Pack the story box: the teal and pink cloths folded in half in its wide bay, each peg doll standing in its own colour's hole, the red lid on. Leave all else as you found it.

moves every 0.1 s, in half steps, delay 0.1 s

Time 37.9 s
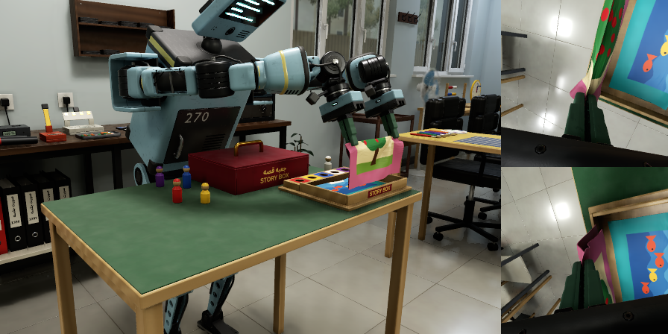C513 R569547505526591468442541570003e478505517 L608546538527591467442542569003e588504634

hold
hold
hold
hold
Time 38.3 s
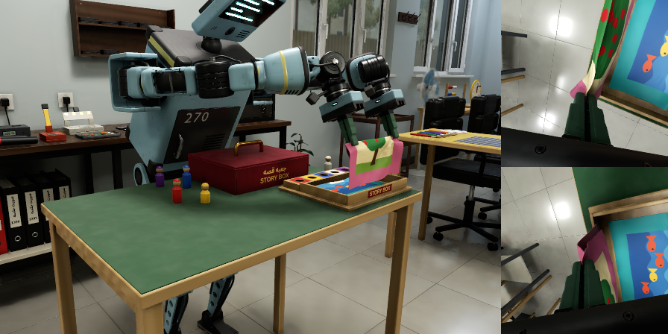C513 R569547505527591468442541570003e478505517 L607546538527591468442542569003e588504633

hold
hold
hold
hold
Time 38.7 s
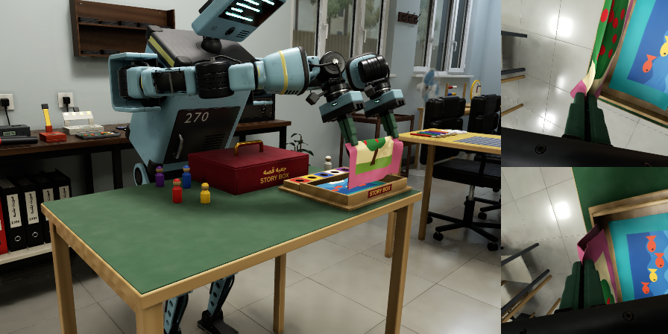C513 R569547505527591468442541570003e478505517 L607546538527591468442542569003e588504633

hold
hold
hold
hold
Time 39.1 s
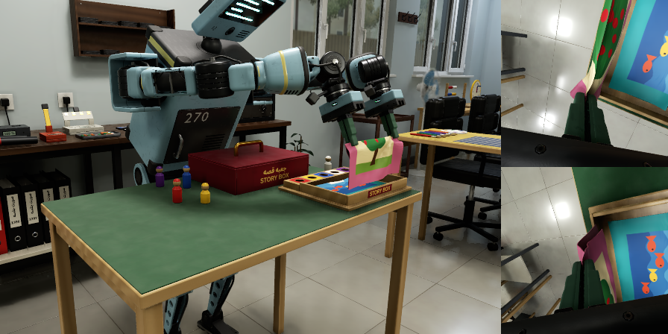C513 R569547505527591468442541570003e478505517 L607546538527591468442542569003e588504633

R498526501498500500500 L497524503
R494550507 L494550507
R485560517 L485562517
R477554527 L477556527
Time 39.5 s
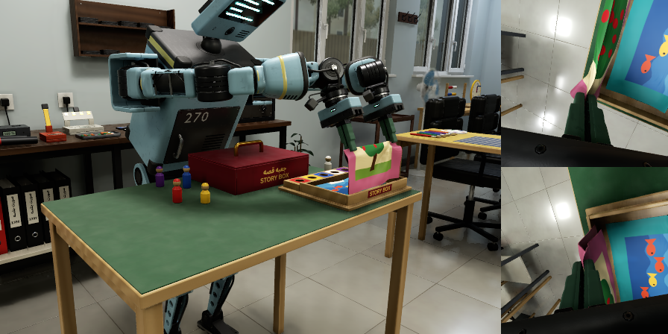C513 R568553506527591468442542570003e477508516 L607552539527591468442542569003e589507634

R468554537 L470552538
R465552541e481522479 L467550541e504514534
R467550539 L467550539501500502500e503510536
R470546536501500502500 L470546536
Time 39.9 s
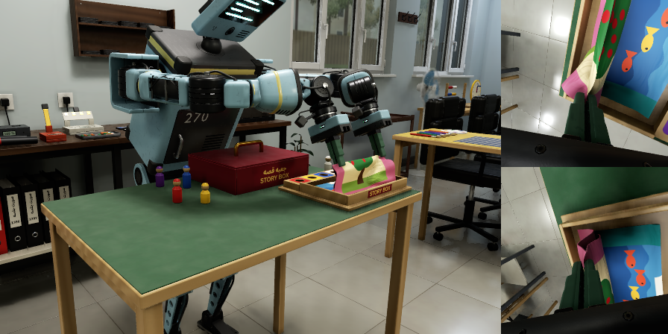C513 R562564513527590467442543569003e473514511 L601563546527591468442542569003e590511641

R471544532503498505500 L471544534503500503500
R474542530505500505500 L474542530505500503500
R477540527505500503500 L477538527505500503500
R480534524505500503500 L480534524505500503500
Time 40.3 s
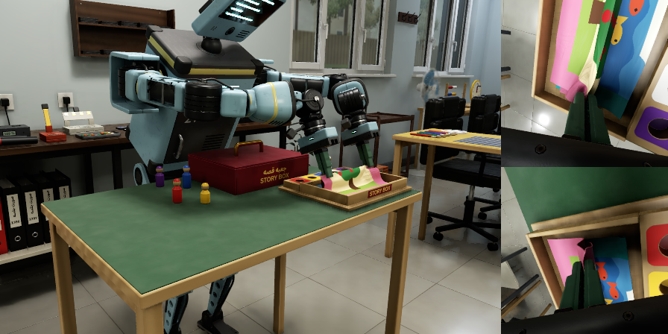C513 R556574520525592469441540570003e471519509 L594573553526592469441540570003e590514647

R488520514 L488520515
hold
hold
hold
